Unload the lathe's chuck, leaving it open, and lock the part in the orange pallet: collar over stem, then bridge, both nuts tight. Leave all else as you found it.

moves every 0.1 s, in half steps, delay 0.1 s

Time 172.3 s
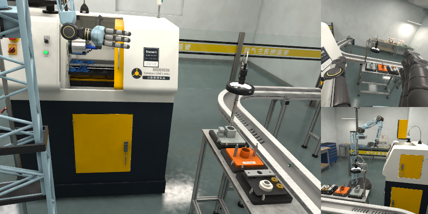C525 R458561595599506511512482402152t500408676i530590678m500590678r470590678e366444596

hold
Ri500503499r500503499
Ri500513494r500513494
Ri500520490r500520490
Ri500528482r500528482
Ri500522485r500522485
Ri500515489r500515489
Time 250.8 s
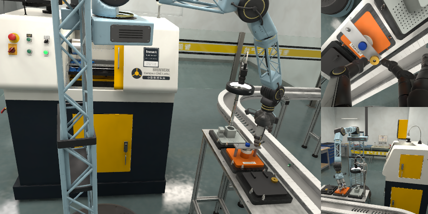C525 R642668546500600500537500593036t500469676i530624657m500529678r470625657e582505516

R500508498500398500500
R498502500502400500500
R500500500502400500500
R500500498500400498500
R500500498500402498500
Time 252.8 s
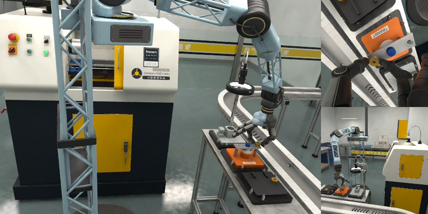C525 R642670546500600500410500544024t500474675i530622659m500522677r470621660e581513502

R500498500500596500500t500515495i500492506m500480492r500492506
R498498500500600502500i500492506r500492506
R498498500500600502500t500516495i500492505m500478492r500492505
R500500500500602502500i500492505r500492505
R498500500500604500500t500515495i500492505m500479492r500492505
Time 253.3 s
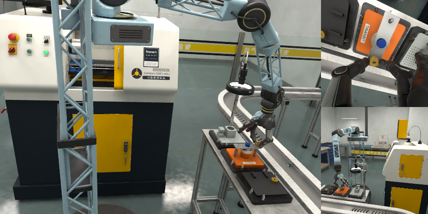C525 R642670546500600500472500596023t500475675i530610668m500522677r470609669e582508511

R498498500500604500500t500514495i500492505m500480492r500492505
R498500500500604502500t500513496i500492504m500481493r500492504
R498500500500606502500i500492504m500482493r500493503
R498500500498608502500t500512496i500493504m500482494r500495502
R498500500498608502500t500511496m500483494r500496502
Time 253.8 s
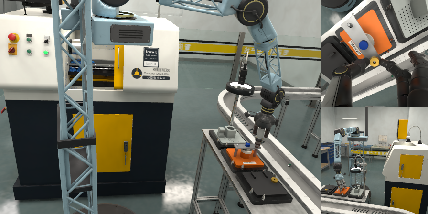C525 R642670546500600501552499585023t500476675i530599674m500522677r470598675e581506519

R498500500500608502500
R498500500500610500500m500483494
R498500500500612500500t500510497i500499500
R498500500498614500500m500484495
R498500500500614502500
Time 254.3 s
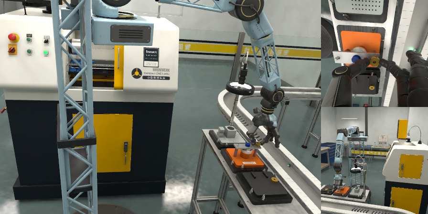C525 R642670546500600500600500496024t500476675i530594677m500523677r470594677e579504532

R498500500500614502500
R498500500500614500500t500509497m500484495
R498500500500612500500m500485495
R498502500500610500500t500508497m500486495
R498502500500610502500m500487495
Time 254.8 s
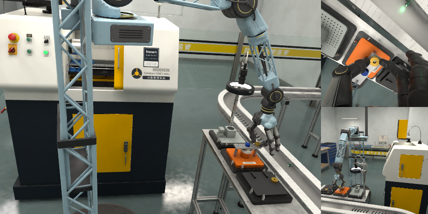C525 R642670546500600500559500419024t500476675i530594676m500523677r470594677e577505541

R498500500500608502500m500486495
R498500500500608500500
R498500500500606500500t500510497m500484495
R498500500500604500500t500511496m500483494e486510533
R498502500500602500500t500512496m500482494
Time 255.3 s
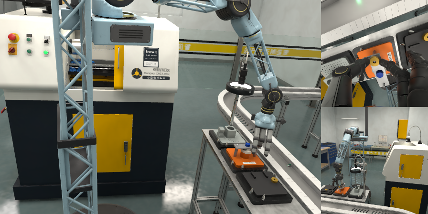C525 R642670547500600501460501408024t500475675i530594676m500522677r470594677e573508552

R498500500500592500500m500483494
R500500500500556500500
hold
Rt500511497m500485495
hold
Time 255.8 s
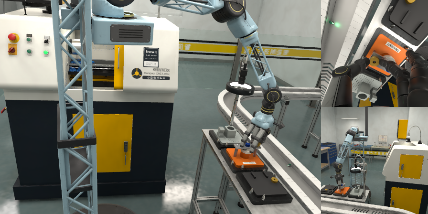C525 R642670547500600500420500440024t500475675i530594676m500522677r470594677e571509556

Rt500510497m500486496
R498500500500498500500t500504498m500494498
R498500500500496500500t500500499m500499500
R498500500500468500500t500499500m500501500
R500500500500432500500
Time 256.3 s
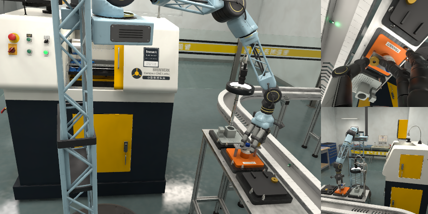C525 R642670547500600500421500439025t500474676i530594676m500522677r470594677e571509556

R500500500500406500500t500499500m500501500
R500500500500398500500t500499500m500501500
R500498500500394500500t500497500m500503500
R500498500500392500500
R500498500500392500500
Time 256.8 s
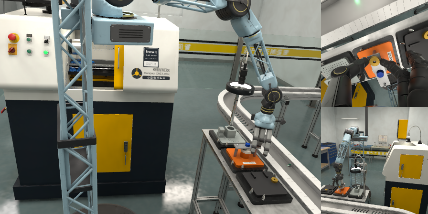C525 R642670547500600500493500400031t500471676i530594676m500526678r470594677e575506547

R500492500500390500500i500510495r500510495
R500486500500390500500t500499500i500519489m500501500r500519490
R500484500500388500500i500522487m500501500r500523486
R498488500500386500500i500519487
R500492498500386500500i500513490m500501500r500512491
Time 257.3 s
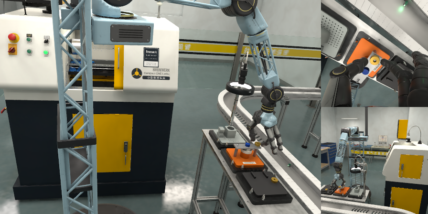C525 R642668547500600500572500431034t500470676i530610668m500527678r470611668e577503540

R500496500500386500500i500508494r500508493
R500498500500386500500i500505496r500506495
R500500500500386500500
R500498500500388500500
R500500498500390500500i500502498
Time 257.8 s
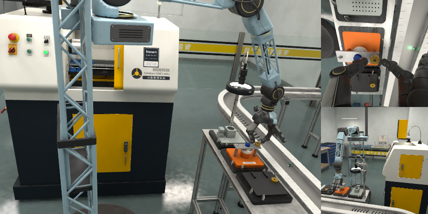C525 R642667546501600500594500534036t500470676i530623659m500528678r470625657e580501527

R500502500500390500500
R500508500500390500500
R500512500500392500500
R498514500500394500500
R498512500500398500500
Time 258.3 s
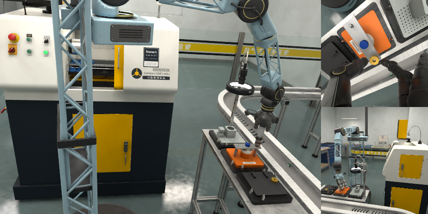C525 R642668546500600500526500596036t500470676i530622659m500528678r470625657e582506517

R500504500500400500500
R500502500502400500500
R500498500502400500500
R500500500502400498500e499514456
R500498500500402498500
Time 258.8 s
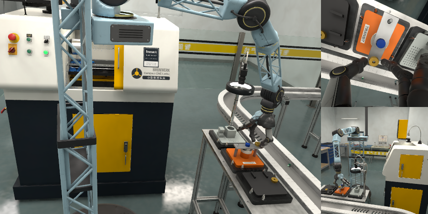C525 R642669546500600500442500581036t500470676i530622659m500528678r470625657e582510507

R498500500500404500500
R500500502500428500500e496516468
R500500500500464500500
hold
R500500500
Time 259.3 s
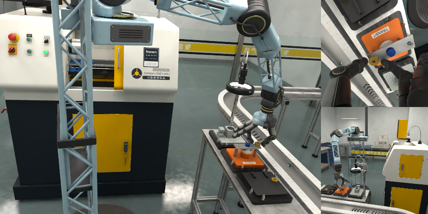C525 R642669546500600500406500535036t500470676i530622659m500528678r470625657e581513501

hold
hold
Ri500502498
R500500500500502500500t500504500m500497500
R500502500500504500500t500505500m500496500
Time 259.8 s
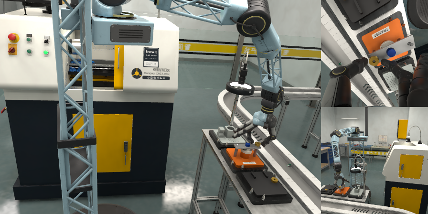C525 R642669546500600500406500535036t500470676i530622659m500528678r470625657e581513501

R500502498500506500500t500505500m500496500
R500500498500506500500t500504500m500496500
R500500500500506500500t500505498i500502498m500493498r500499501
R498500500500512500500t500511496i500499501m500484494r500496504
R498500500500542500500t500512495i500494505m500483493r500492507e502482528
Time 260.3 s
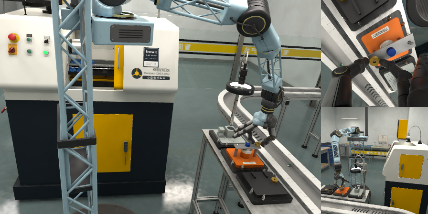C525 R642670546500600500408500539026t500474676i530621660m500523678r470624657e581513501

R500500500500576500500t500514496i500492506m500482494r500491507
R500498500500598500500t500514496i500491507m500482494r500492506
R500498500500602502500t500514495i500493505m500481493r500492506
R500500500500602502500i500493504m500482493r500492505
R500500500500602502500t500512496i500496502m500483494r500492505
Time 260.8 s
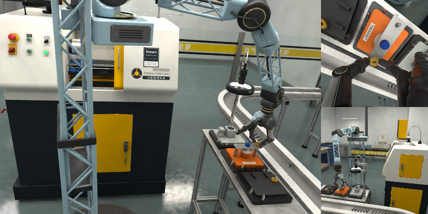C525 R642670546500600500456500590023t500476675i530611668m500522677r470613667e582509511

R498498500500604500500t500510497i500495503m500485495r500493504
R498500500498604500500i500493504r500492504
R500500500498604502500i500492504m500486495r500493504
R500500500500606502500t500509497i500495503r500493504
R498500500500608500500i500496502m500487495r500494503
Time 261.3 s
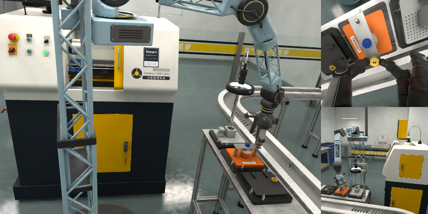C525 R642670546500600500536500593024t500476675i530602673m500522677r470601673e581506519

R498500500500610500500i500496502m500487496r500496501
R498500500500610502500i500498501
R500500500500612502500i500498501m500486495r500498500
R500500500500614500500
R498500500498614500500
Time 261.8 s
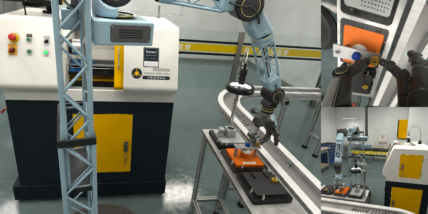C525 R642670546500600501599500514024t500476675i530597676m500523677r470595676e579504532

R498500500498614500500
R500500500500612502500
R500500498500612500500
R498500498500610500500
R498500500500610500500t500510497i500499500m500485495
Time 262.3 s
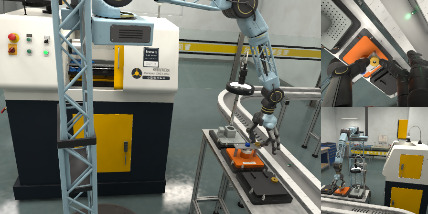C525 R642670546500600500566500425024t500476675i530597676m500523677r470594676e577505543

R498500500500608500500
R498500500500606500500
R498500500500604500500i500499500
R498502500500604500500
R500502498500604500500
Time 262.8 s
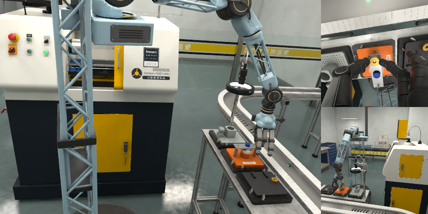C525 R642670547500600500488500401024t500476675i530595676m500522677r470594676e574507550

R498500500500602500500
R498500500500596500500t500509497m500486496
R500500500500564500500
R500500500500528500500
Rt500508497m500488496
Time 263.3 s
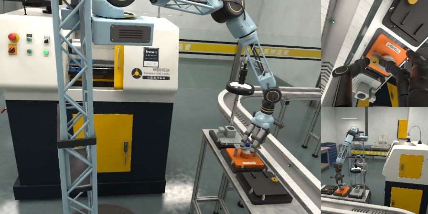C525 R642670547500600500419501441024t500475676i530595676m500522677r470594676e570510558

hold
Rm500489496
Rt500504499m500494498
R500500500500498500500t500501500m500499500
R498500500500478500500t500499500m500501500
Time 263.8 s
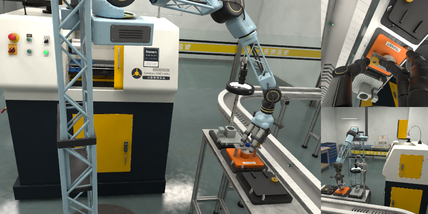C525 R642670547500600500419500442025t500475676i530595676m500523677r470594676e570510558

R498500500500442500500
R500500500500412500500t500499500m500501500
R500498498500400500500t500499500m500501500
R500496498500398500500t500496500i500504498m500504500r500504498
R500496500500398500500
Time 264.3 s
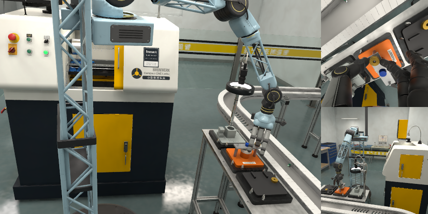C525 R642670547500600500475500403030t500472676i530595676m500525678r470595676e573507551

R500496500500398500500i500507497m500502500r500507497
R500494500500398500500i500514492m500501500r500513493
R500492500500416500500i500516490r500520488
R500494500500454500500i500516489m500501500r500519488
R498498500500486500500i500513491r500515490
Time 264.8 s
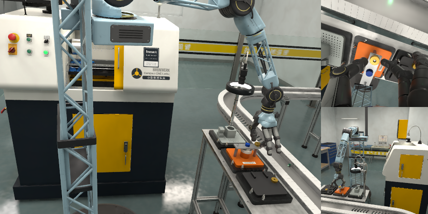C525 R642668546500600500546500411035t500469676i530610667m500528678r470612667e576504545

R498502500i500509494r500509493
Ri500507495
Ri500504497
Ri500502498r500504497
R500502500t500504500i500501499m500498500r500504497
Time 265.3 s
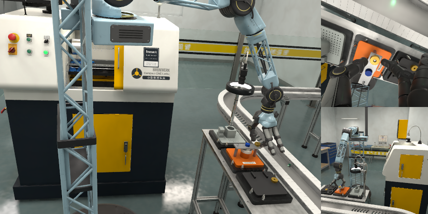C525 R642669547500600500547500412036t500469676i530624658m500529678r470621660e576504544

R502508498500502500500t500505500m500494500
R502512496500504500500t500505500m500491500
R502508498500506500500t500505500m500496500
R502500500500506500500t500501500m500501500
R500500500500506500500t500509497i500501499m500489496r500499500
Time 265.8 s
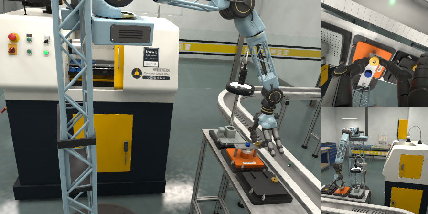C525 R642670546500600500545500410027t500473676i530622659m500524678r470623658e576506544

R500500500500506500500t500517494i500497502m500475490r500497503
R500500500500506500500t500519492i500493506m500472488r500493506
R500498500500506500500t500512496i500490508m500482494r500491507
R502498500500506500500t500511496i500493505m500484494r500491507
R502498500500518500500t500513495i500494504m500480492r500493505
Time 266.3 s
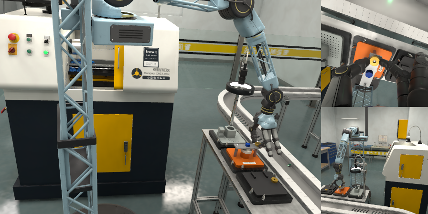C525 R642670546500600500540500408024t500475675i530614666m500522677r470615666e576506545

R502500500500542500500t500516494m500476490r500496503
R500500500500550500500t500518493i500496503m500473489r500497502
R502500500500532500500t500521492i500495503m500470487
Rt500523491i500496502m500467485
R502498500i500499500
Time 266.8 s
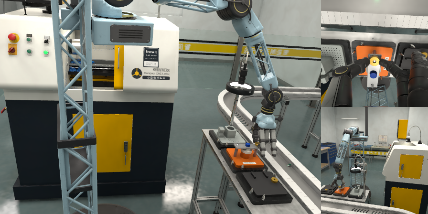C525 R642670546500600500515500401023t500476675i530604672m500522677r470608670e575507547

Ri500498501r500499501
R502500500500502498500i500496502
R502500500500516498500
R502498500500534500500
R502498500500532500500t500522491i500496502r500501499
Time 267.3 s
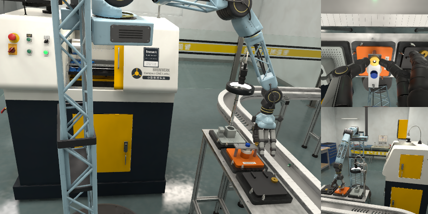C525 R642670546500600500509500400023t500476675i530601674m500522677r470606672e575507548

R502500500500518500500
hold
hold
R502498500502520500500i500498501r500505497
R502498500502536500500
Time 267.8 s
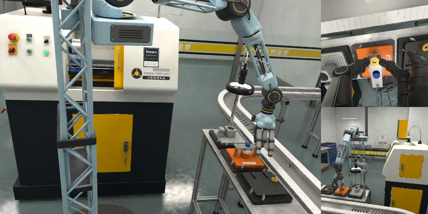C525 R642670546500600500497500400023t500476675i530598675m500522677r470603674e574507550

R500500500500532500500
R500500500
hold
hold
R500498500500520500500
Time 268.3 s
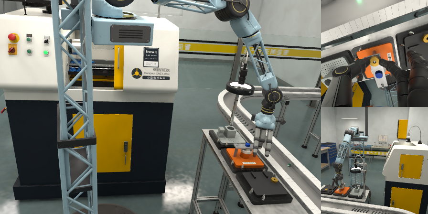C525 R642670546500600500480500402022t500476675i530597676m500522677r470608671e573508551

R500498500500538500500
R500500500500532500500
hold
hold
R500500500502520500500
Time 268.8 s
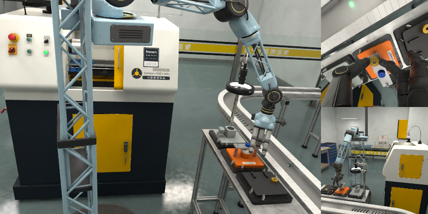C525 R642670546500600500464500407023t500476675i530597676m500522677r470608670e573509553

R500500500502538500500
R500500500500534500500
hold
hold
hold
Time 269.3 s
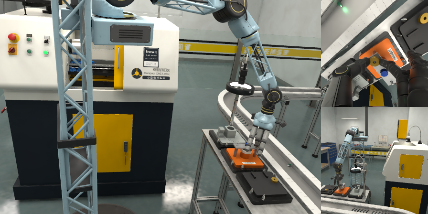C525 R642670546500600500448500415023t500476675i530597676m500522677r470608670e572509554

R500498500500516500500
R500498500500526500500
R500500500500524500500
hold
hold
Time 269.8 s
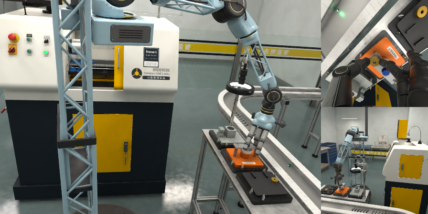C525 R642670546500600500438500422023t500476675i530597676m500522677r470608670e571510555

hold
Rt500517493m500474489
Rt500506498m500491497
Rt500499500m500500501
R500496500m500501500
R500474498502500500500t500499500
R501452492502498500500m500500499
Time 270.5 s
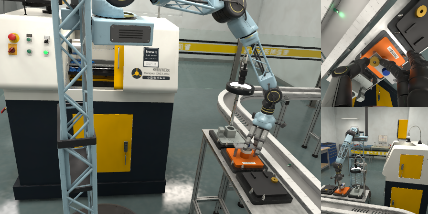C525 R642670546500600500438500422028t500474676i530597676m500525678r470608670e572508555

R506444467500488500500t500497500m500502500
R506460441498478500500t500494500i500513493m500506500r500508495
R510474415500470500500i500520488r500511492
R511482403500466500500i500520487r500509494
R510494399500464502500t500498500i500516488m500502500
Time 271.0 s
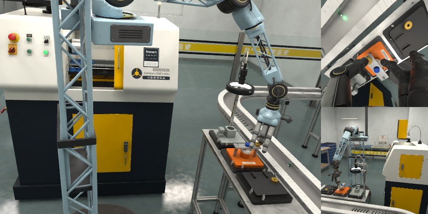C525 R643660536501600500449500414035t500470676i530607671m500528678r470612667e575498549

R511504405500466502500i500510492r500506495
R509524411500470500500t500499500i500507494r500508493
R510538417500474500500r500507494
R508546421500476500500
R508548425500478500500i500501499
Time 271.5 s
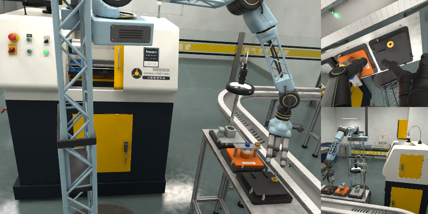C525 R646663513500600500475500403039t500468676i530623658m500530678r470623659e580500530

R509546429500480498500
R507542435500482498500
R505528456500486498500
R502514476
hold
